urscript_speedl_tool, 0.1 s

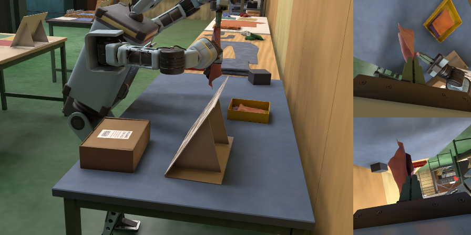R 175 439 2011, 1 48 88, -100 -1 1, 2. L 219 265 2118, -4 98 -21, 26 -19 -95, 2. Base. Camera 662, 1 34 94, 100 -3 0

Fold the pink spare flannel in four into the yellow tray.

speedl(in_tool([0.020, -0.001, -0.077, 0.13, 0.34, 0.05]), a=5) # right
rq_move(254) # right
speedl(in_tool([-0.003, 0.005, 0.024, -0.06, -0.06, -0.41]), a=5) # left
rq_move(242) # left
set_base([0.000, 0.000, 0.00])
